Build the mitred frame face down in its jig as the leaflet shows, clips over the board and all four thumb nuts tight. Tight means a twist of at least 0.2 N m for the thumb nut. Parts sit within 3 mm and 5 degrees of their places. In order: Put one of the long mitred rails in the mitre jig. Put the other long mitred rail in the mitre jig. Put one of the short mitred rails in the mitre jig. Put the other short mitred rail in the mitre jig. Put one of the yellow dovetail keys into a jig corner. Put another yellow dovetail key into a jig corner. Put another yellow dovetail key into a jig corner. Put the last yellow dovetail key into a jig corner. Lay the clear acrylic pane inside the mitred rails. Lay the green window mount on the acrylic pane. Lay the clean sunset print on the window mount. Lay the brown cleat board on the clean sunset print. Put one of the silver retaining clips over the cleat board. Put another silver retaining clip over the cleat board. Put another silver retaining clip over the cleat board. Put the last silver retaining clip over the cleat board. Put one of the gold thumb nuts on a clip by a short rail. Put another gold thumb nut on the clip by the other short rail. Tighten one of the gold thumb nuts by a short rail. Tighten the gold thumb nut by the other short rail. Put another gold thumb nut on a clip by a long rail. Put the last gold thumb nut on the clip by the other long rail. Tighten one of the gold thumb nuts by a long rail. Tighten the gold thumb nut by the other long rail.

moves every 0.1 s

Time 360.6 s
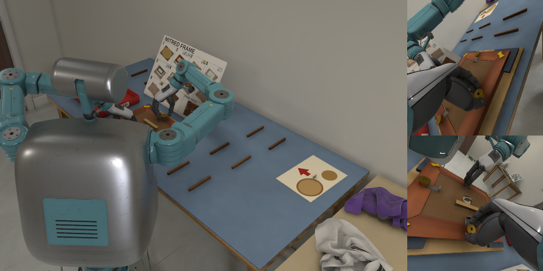C536 R460732612500600500405500468025t516527625i524567625m507567626e517688561 L423732579499600500405499469025t516474625i524433626m507433625e328674572

R500500500501454499500 L500500500500454500500e512514507
R500501501501451499500t500505500i500496500m500494500 L500500501500450500500t499495500i500506500m500504500
R500503501500447499500t499506500e444495522 L500502501500446500500t499494500m500505500
R500502500500453499500t499501499i500495500m500494499 L501501500501452500500t500494500i500506500m500505500
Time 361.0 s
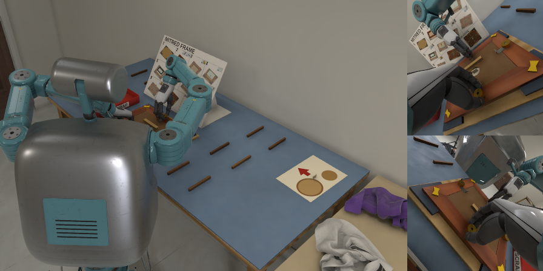C536 R459732612498600500449499414020t516529625i524564625m507563626e498687571 L423732578500600499449499414020t514471625i524437626m507436625e337676575

R500501499501473498500t500503499i500499500m500498499 L500501500501472500500t501497499i499501499m500500499
R500501500501491498500t500508498i500499500m500498499 Lt503492498i499502499m500501499
Rt501513497i500498499m500497499 L500501500500498501500t504489496i499504498m499503498
Rt501513497i499497499
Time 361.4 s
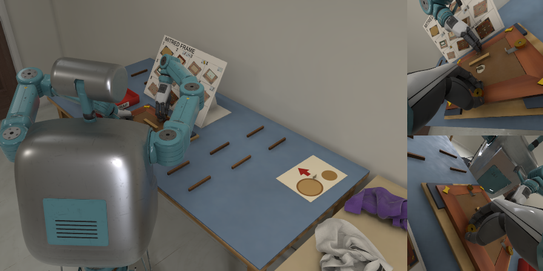C536 R459732612500600500463500407019t516529624i524563625m507562626e491687573 L423732578500600500463500407018t514470624i524437625m506436625e343675576

Rt500513497i499495499m500495498 L501500501t503489497i499506498m500505498
R501500500500501499500t500512497 L501500501500501500500m500504499
R501500500500518500500t500510497 L501500501500518500500
R501501501500540500500t500508498i500497499m500496499 L501500500500540500500
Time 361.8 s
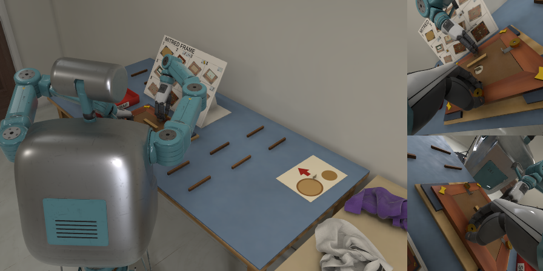C536 R459732612500600501447501415018t515530624i524563626m507563626e493687572 L423733579499600500448499415018t515471624i524437625m506438624e341675576

R501500501500550500500t501509498e551503482 L501500500500550500500
R501500501500550500500t501510497i499496498m499495498 L501500500499550499500e469503491
R501500500500548501500t502511497i499495498 L501500500499548499500
R501500500500546501500m499494497 L501499500500546499500
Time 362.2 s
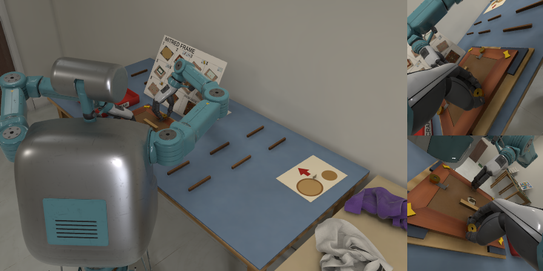C536 R460732612501600500405501469018t515531624i524564625m506563625e513688564 L423733579499600500405499469018t515471624i524437625m506438624e328678573

R501500500500545501500m500494498e537497474 L501500500500544499500
R501500500500545501500 L501500500500544499500e507515505
R501500500501545501500 L501500499500545500500
R500500500501545501500e522488478 L501500499500546500500
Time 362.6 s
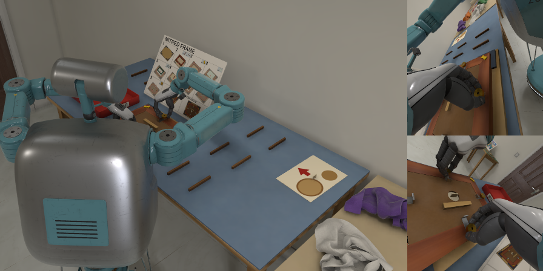C536 R460733612501600500405501532017t516531624i524564625m506562625e527686554 L423733579500600500405500531018t516471624i524437625m506438624e330684574

R500500500500545501500 L500500499499546500500
R500500500500544501500 L500500499500545500500
R500500500500543501500 L500500499500544500500t500488497i499506499e539506507
R500500500500543501500e498495501 L500500499500544501500
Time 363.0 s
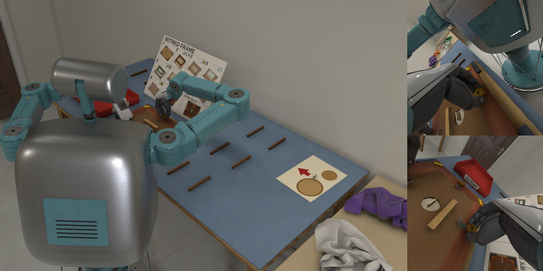C536 R460733612501600500442501581017t516530624i524564625m506562625e531680548 L423732579501600499441501581018t516470624i524437626m506438624e343690578

R500500501500540501500t501508498i499496499m500497499e496507506 L500500499500541501500t499492498i499504499m500501500
R500499501501526500500t500502500i500499500m500499500 L500499499500526501500t500498500i500502500m500501500
R500499501500506500500t500499500i500501500m500501500 L500498499500506501500t500501500i500500499m500499500
R500498500500482500500t500499500i500502500m500502500 L500498499501482501500t500502500i500499500
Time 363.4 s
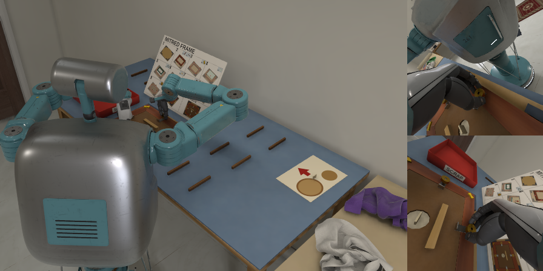C536 R460732612500600500464500593020t515528625i525564625m506563626e530681550 L423732579501600499464501593020t516472625i524436625m506438625e354690578

R500498500500464500500t500499500i500502500m500502500e506501493 L500499500501464501500t500502500i500498500m500498500
R500498500500456500500t500498500i500503500m500503500 L499499500500456501500i500497500m500497500
R500499500500455500500i500502500 L499499500500455501500m500498500e461491494
R500501500500454500500i500500499e492509510 L499500500500455500500
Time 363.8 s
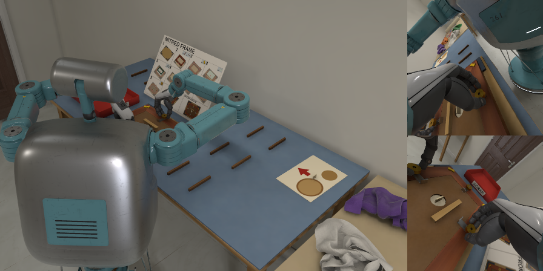C536 R460732612501600500417501556025t515527625i525567625m506566626e531683549 L423732579499600500416499555024t516474625i524433625m506435625e339688577

R500500501500453500500i500499500m500502500 L499500500500454500500m500499500
R499499500500453500500i499500501 L499500499500453500500m500498500e474469489
R500501499500455500500i499500501 L500500499500455499500t499500500
R500501500500457500500 L500500500500458499500
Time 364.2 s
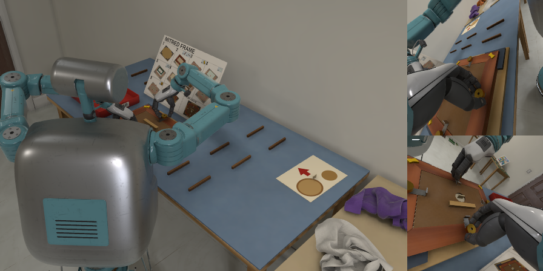C536 R460732612500600500400500494026t515526625i524567626m506568626e523687557 L423732579500600500400500493025t516474625i524433625m506433625e328677573

R500500500500458500500e467501524 L500500500499459500500
R499500500500456500500 L500500499499456500500e507499502
R500500500501453499500t500502500i500498500m500498500 L501500500500453500500t500498500e514517509
R500502500501449499500t500506500i500494500m500494500 L500500501501448499500t500493500i500505500m500504501
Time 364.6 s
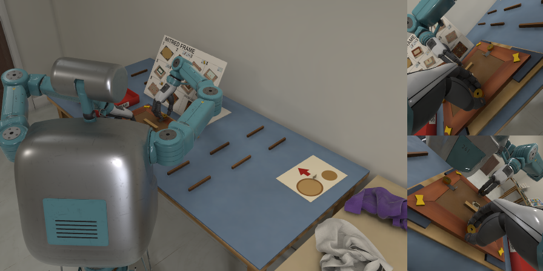C536 R460732612499600500425500434024t515527625i524566626m506567626e507688567 L423732578499600499424499435025t515473625i524433625m506433625e331675573

R500503501501446499500 L501502501501445500500
R500502500500458499500t500502499i500499499m500499499 L501501501501457500500t500498500i500505500m500504500
R500501500500480498500t500505498i499497498m500499498 L500501501501479500500t501496499i499500500m500501499
Rt500510497i499496498m500498498 Lt502491497i499501499m500502498
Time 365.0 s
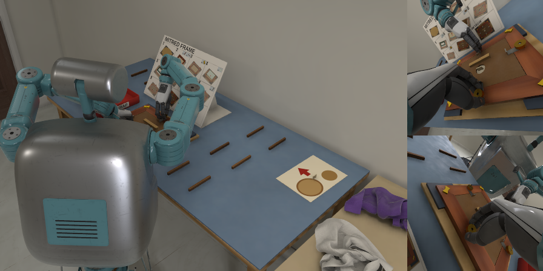C536 R460732612499600500462499407020t516529624i524563625m506564625e491687573 L423732579501600500463500407020t514472625i524437626m506437625e343674576

Rt500511497i499495499 L500500500500499501500t503486496i499503498m500503498
Rm500497499 Li500504499
Rm500496499
Li499505499
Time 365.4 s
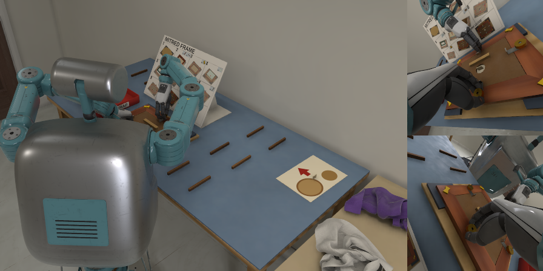C536 R460732613500600500462500407018t516530624i523563625m506564625e491687573 L423732578500600500463500407018t514470624i524436625m506437625e344674576

R500501500500513500500e514498496 L501500501500514500500
R500501500500535500500 L501500501499536500500e467506495
R500500500500549500500 L501500501499549500500
R500500500500551500500 L501500500500551500500e466502491
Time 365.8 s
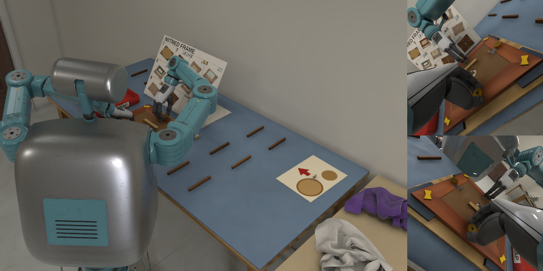C536 R460733612501600500422501437018t515530624i524563625m506563625e503687569 L423733578499600500423499436018t515470624i524437625m506437624e334676574

R500500500500548501500 L501500500500549499500
R500500500500545501500 L501500501499546499500
R500500500500543501500e536497475 L501500501499543499500
R500500500500544501500 L501499501500544499500e506532506
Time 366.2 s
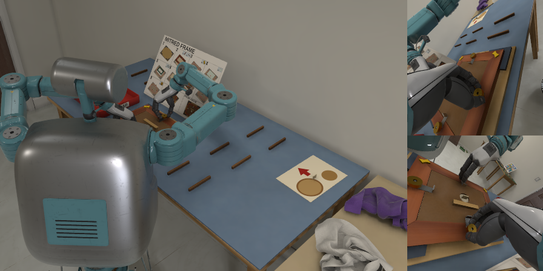C536 R459733612501600500400501496018t515530624i524563625m506563625e520688559 L423733579499600500400499495018t516470624i524437625m506437624e328679573

R501500501500547501500 L501500500500548499500t499489497m500502500
R501500501500549501500e524486476 L501500500499550499500
R501500500500548501500 L501499500499548499500
R500500500500545501500 L501500500499546499500
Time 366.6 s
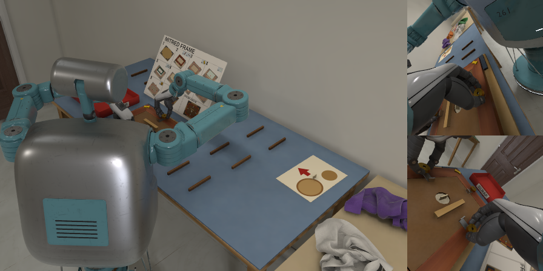C536 R460733612501600500420501560018t515530624i524563625m506563625e530682550 L423733579500600500419500559018t516470624i524436625m506437625e336691576

R500501501500544501500 L501500500499545500500
R500501500500544500500e498497501 L501500500500544500500e543498506
R500500501500540500500t502507499i499496499m500498500e494508508 L501500499500540500500t499492498i500504499m500502499
R501500501500525500500t501502500i500499500m500499500 L501499499500525500500t500498500i500501500m500501500
